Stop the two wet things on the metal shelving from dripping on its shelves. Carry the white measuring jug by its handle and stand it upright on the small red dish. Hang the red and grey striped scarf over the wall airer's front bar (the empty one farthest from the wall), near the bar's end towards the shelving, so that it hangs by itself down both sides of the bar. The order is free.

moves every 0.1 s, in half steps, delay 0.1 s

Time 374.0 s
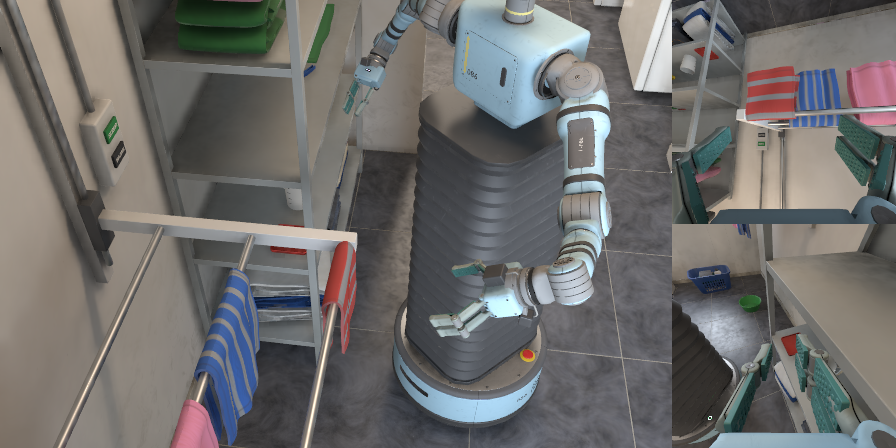C545 R503821701453553429415495552030e549742711 L542751453421553530465500406120e610737490

R509480557504514508500
R505488529502510504500
hold
hold
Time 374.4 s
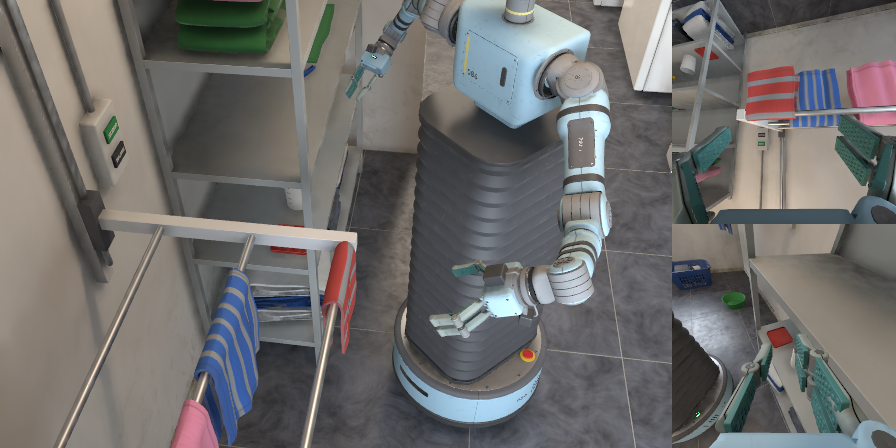C545 R504817712445554436420490559030e551741712 L542751453421553530465500406120e610737490

hold
hold
hold
R503500500
R506500499
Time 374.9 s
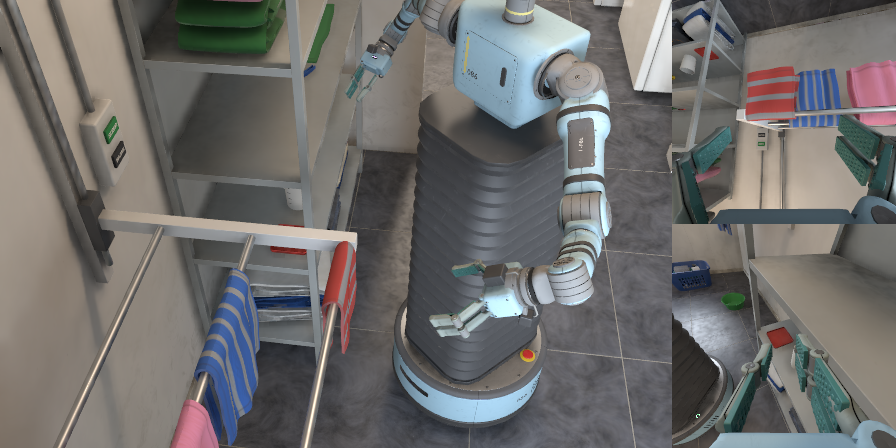C545 R505817711445553436420490560030e552741712 L542751453421553530465500406120e610737490

hold
hold
hold
R500502500 L500502500
R500508500e500510500 L500508500e500508500
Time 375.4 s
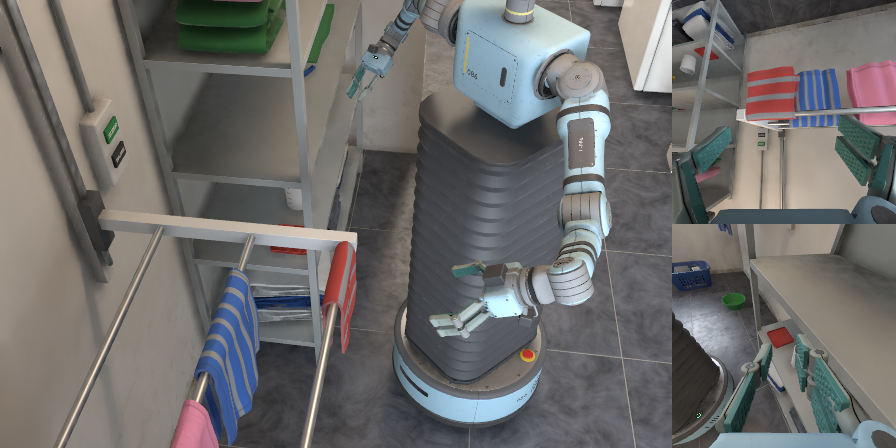C545 R505817711445553436420490560030e552741712 L542751453421553530465500406120e610737490

R500516500e500518500 L500516500e500518500
R500522500e499524502 L500522500e498526499
R500528500e499530502 L500528500e498530499
R500536500e500538500 L500534500e500536500
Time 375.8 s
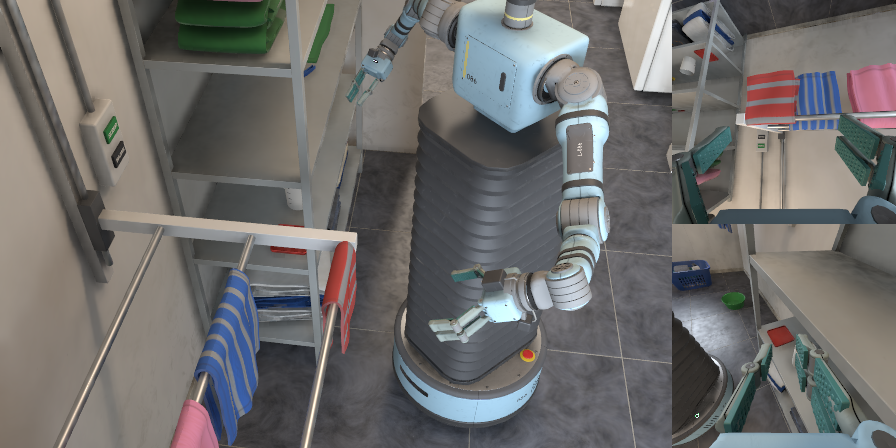C545 R505821711445553435420490560030e552744712 L542755453421553530465500406120e610740490

R502542501e500548497 L500542500e500540500
R500544503e501552496 L500544500e500542500
R500542500e500546497 L500542500e500540500
R500538500500500500500e500538500 L500538500e500538500
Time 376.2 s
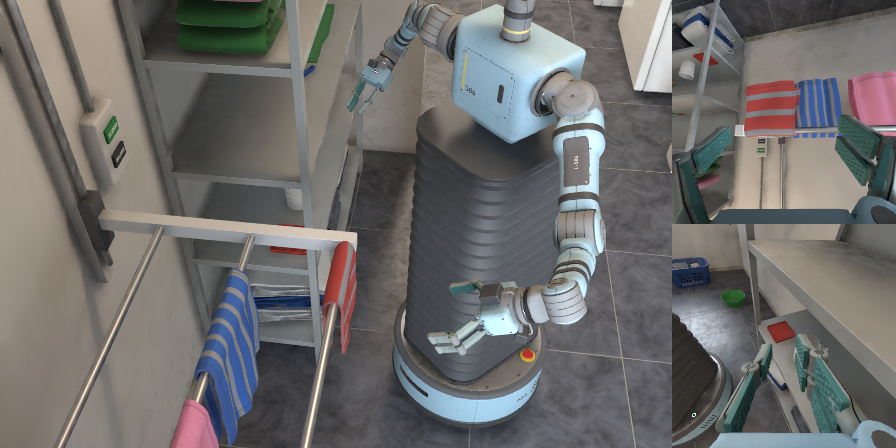C545 R505830711445553435420490559030e552754711 L542763453421553530465500406120e610748490

R500538500e500540500 L500538500e500538500
R500536500e499538502 L500536500e500538500
R500536500e500536500 L500536500e500538500
R499536502e500536500 L500536500e500536500
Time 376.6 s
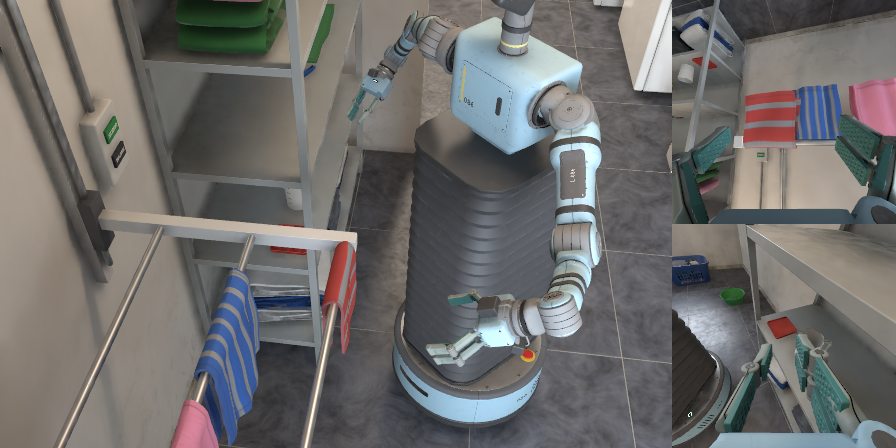C545 R505839711445553435420490559030e552763711 L542773453421553530465500406120e610757490

R499534502e499534502 L500534500e500536500
R500538500e500538500 L500538500e500538500
R500540500e500540500 L501538498e500538500
R500536500e500536503 L500536500e500538500
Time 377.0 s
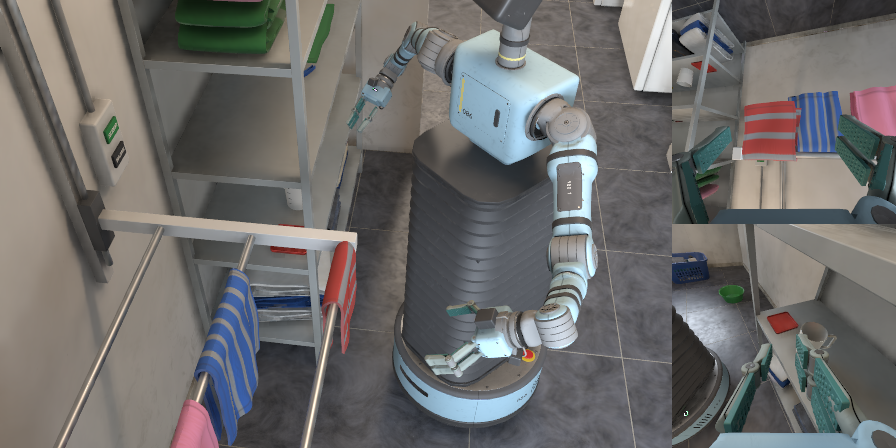C545 R505848711445553435420490559030e552771711 L542781453421553530465500406120e610765490

R500536500e500534503 L500536500e500538500
R500540500e500542500 L500540500e500540500
R500540500e500542500 L500540500e500540500
R500538500e500538500 L500538500e500540500
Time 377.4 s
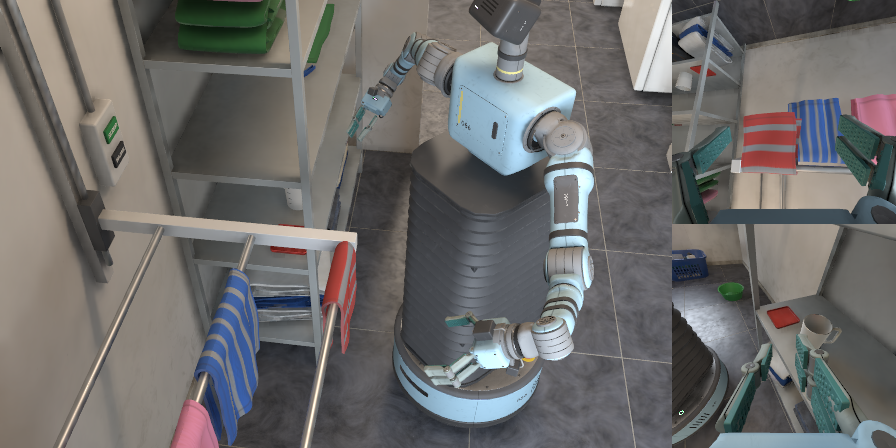C545 R505856711445553435420490559030e552780711 L542790453421553530465500406120e610774490

R500538500e500536500 L500536500e500538500
R500538500e500538500 L500538500e500538500
R500536500e500538500 L500538500e500538500
R500536500e500538500 L500536500e500538500
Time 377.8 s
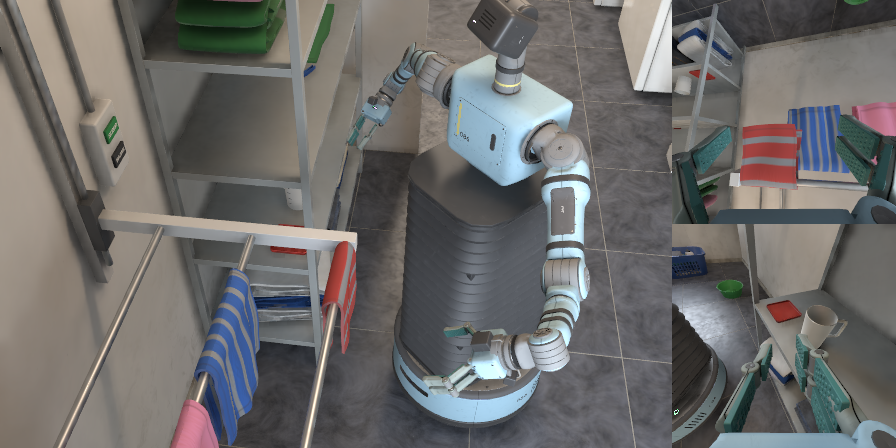C545 R505865711445553435420490559030e552789711 L542798453421553530465500406120e610782490

R500538500e500538500 L502536501e500538500
R500538500e500536500 L502536501e500538500
R502536501e502536501 L500538500e500538500
R502540501e500542500 L501540498e500538500
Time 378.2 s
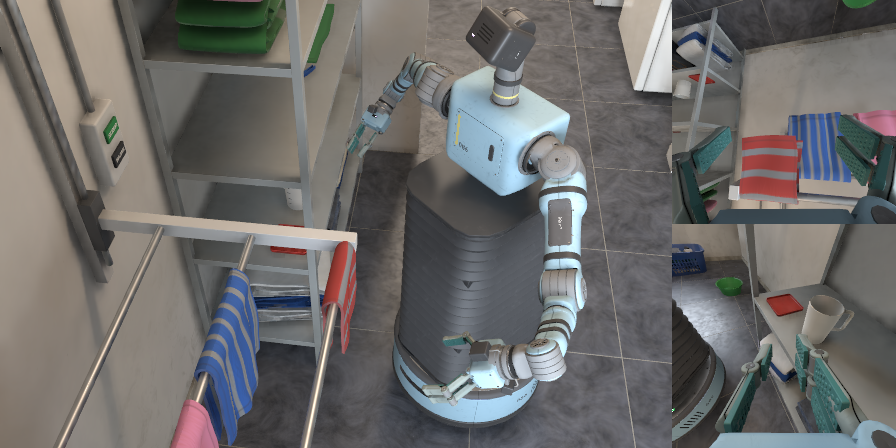C545 R505873711445553435420490560030e552797711 L542806453421553530465500406120e610791490

R500540500e500540500 L500538500e500538500
R500540500e500540500 L500540500e500540500
R500540500e500540500 L500540500e500540500
R500540500e500540500 L500542500e500540500
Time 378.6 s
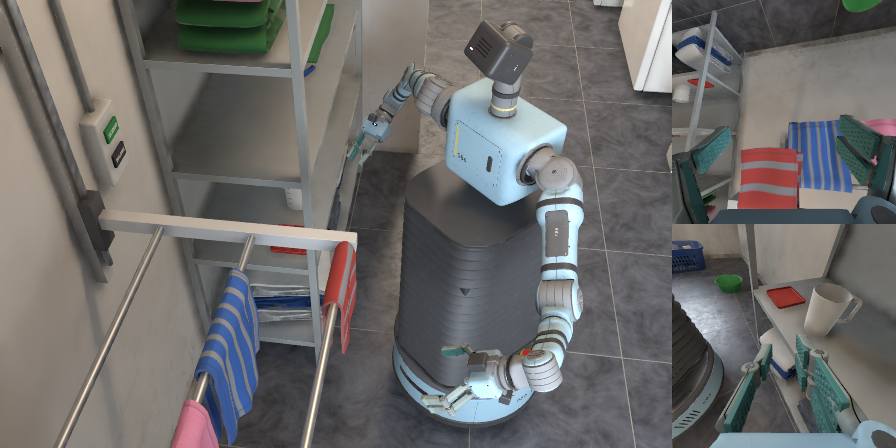C545 R505882711445553435420490559030e552806711 L542815453421553530465500406120e610799490

R500538500e500538500 L500538500e500540500
R500538500e499536502 L500538500e500538500
R500538500e500538500 L500538500e500538500
R500536500e500536500 L500536500e500538500
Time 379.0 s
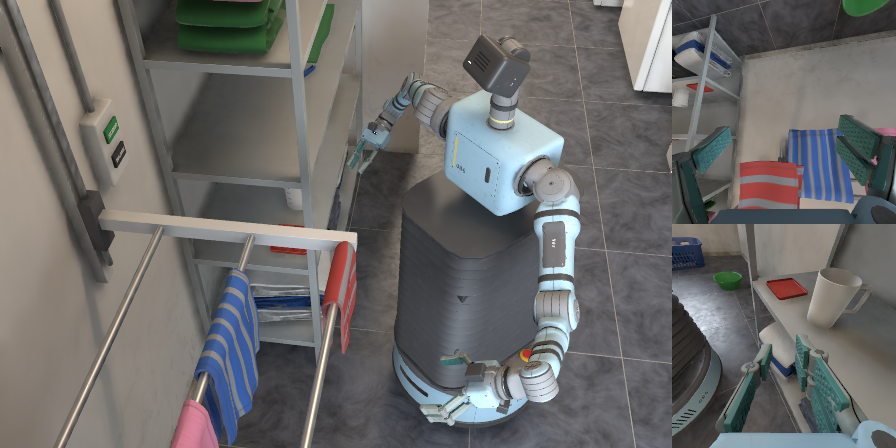C545 R505890711445553435420490559030e552814711 L542824453421553530465500406120e610808490

R500538500e500538500 L500538500e500538500
R500538500e500538500 L500538500e500540500
R500538500e500538500 L500538500e500538500
R500536500e499536502 L500536500e500538500
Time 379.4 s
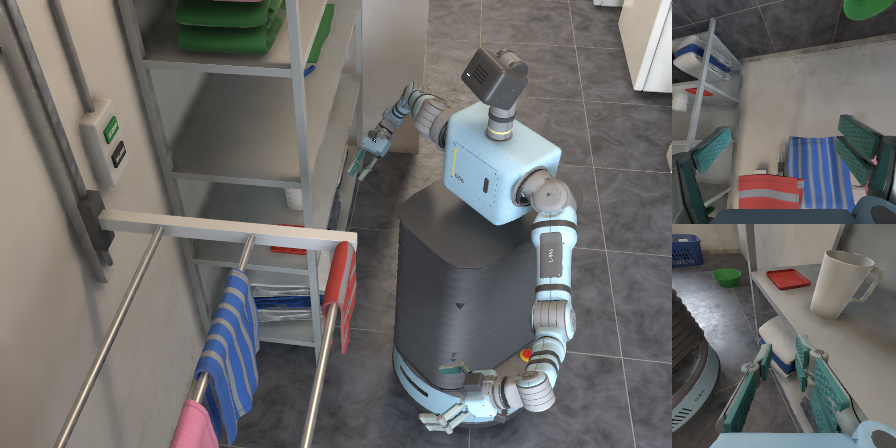C545 R505899711445553435420490559030e552823711 L542832453421553530465500406120e610817490

R500530500e501526506 L500530500e498536499
R500524500e500518507 L500524500e498532499
R500516500e499514504 L501516498e498520499
R502510501e500510500 L500508500e500510500
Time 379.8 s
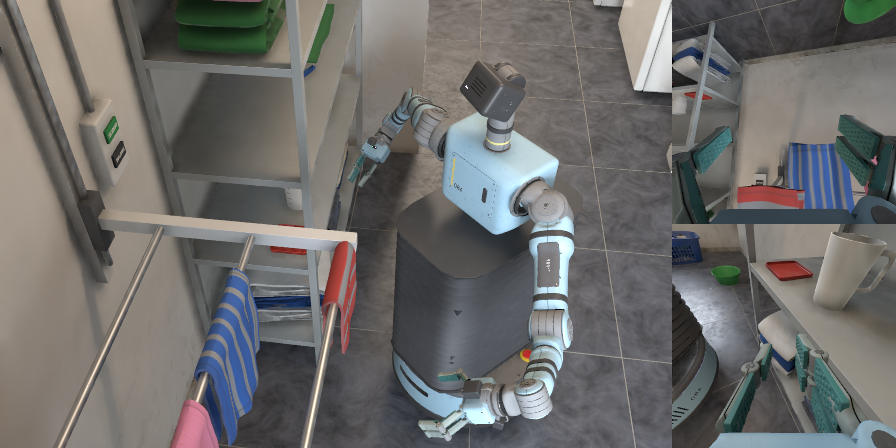C545 R505905711445553435420490560030e552829712 L542838453421553529465500406120e610824490

L502504501
hold
hold
hold
R476492505498504499500
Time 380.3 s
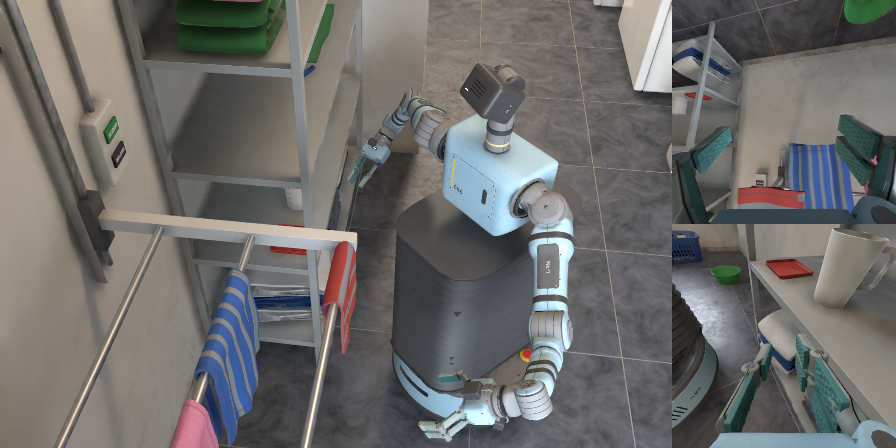C545 R505906711445553435420490559030e552830712 L542839453421553530465500406120e610826490

R449484511497510500500
R424478517498514499500
R410474519497518498500
R399474516497522498500
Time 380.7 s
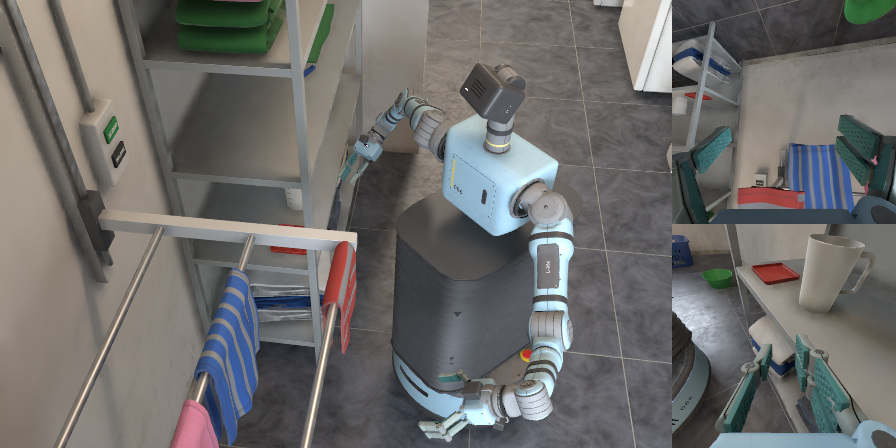C545 R495903713442553438424491564030e547829712 L542839453421553530465500406120e610826490

R396476514497524498500
R393476511497524498500
R395476505497522498500
R394476494497522498500
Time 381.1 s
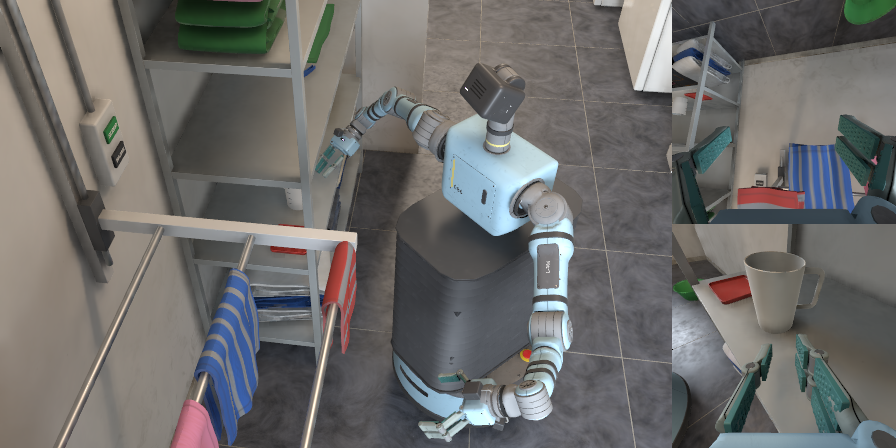C545 R473897716434553446435496576030e537827711 L542839453421553530465500406120e610826490

R398478485497522498500
R417482477497518498500
R441488478498512499500
R470496487
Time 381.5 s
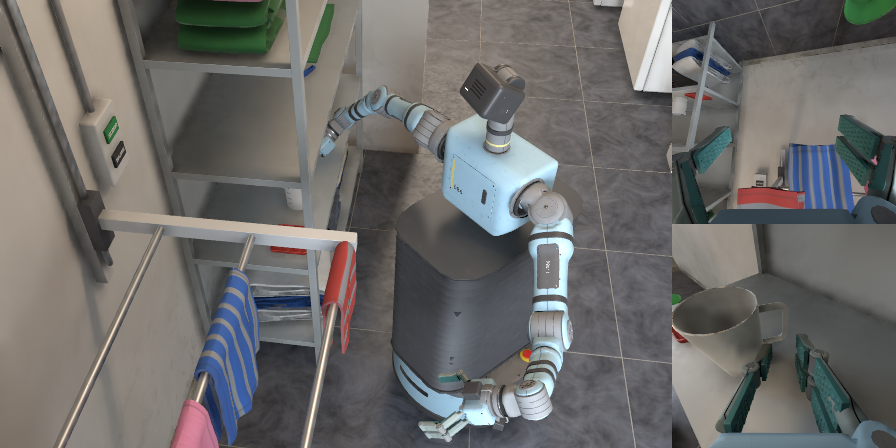C545 R452892713428553454446500584030e528823708 L542839453421553530465500406120e610826490

L500500500
hold
R502500501
hold
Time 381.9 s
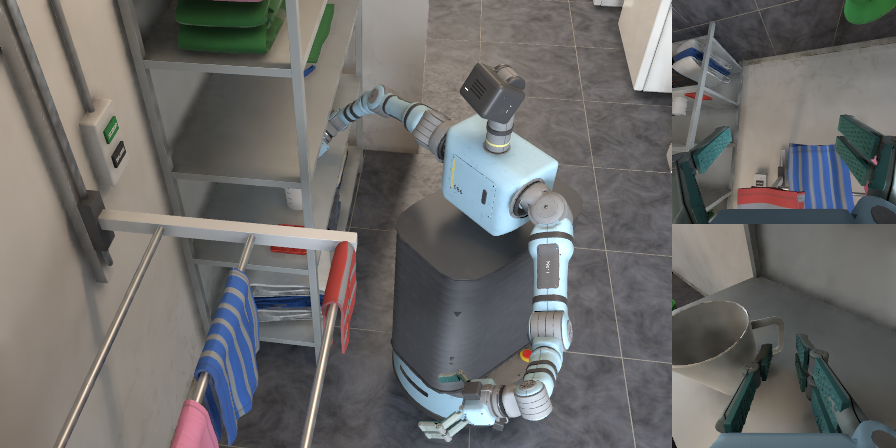C545 R448891711427553456448500585030e527823708 L542839453421553530465500406120e610826490

hold
R492504494498500499500
R481510488
R472514484
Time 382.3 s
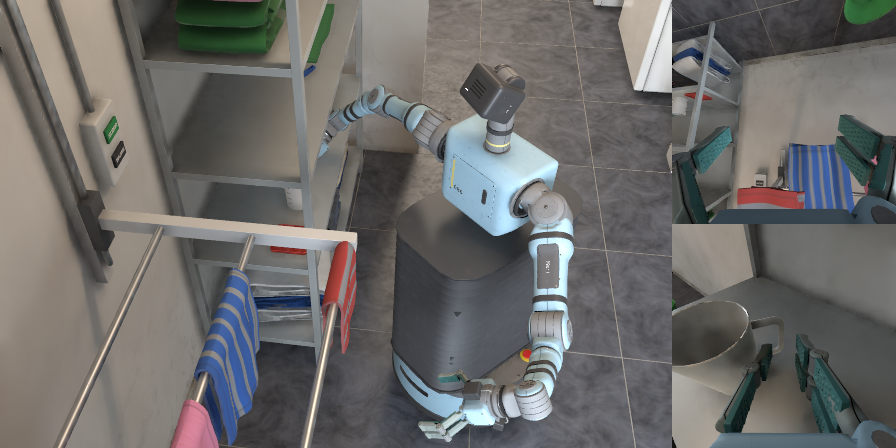C545 R448892711428553456448500585030e526824708 L542839453421553530465500406120e610826490

R467516480
R466516479
R468514483
R474512488
